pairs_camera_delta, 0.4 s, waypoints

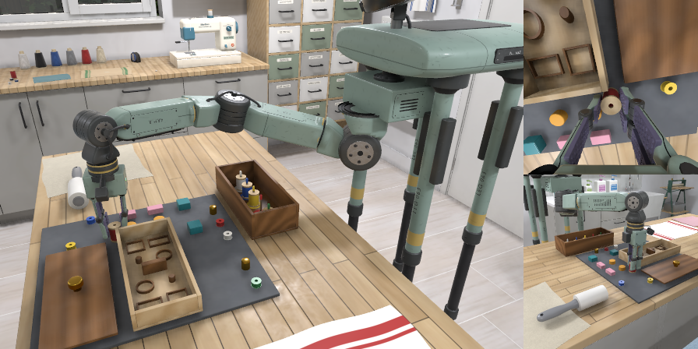R -346 122 960, 0 89 45, -97 10 -20, 28. Base. Camera 585, 0 -89 -45

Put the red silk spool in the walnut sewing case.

position x=+12 y=-46 z=-19 rotation rx=-0.1 ry=-0.1 rz=-0.1 grip=-6 | base forward=+0 left=+0 turn_left=+0.0
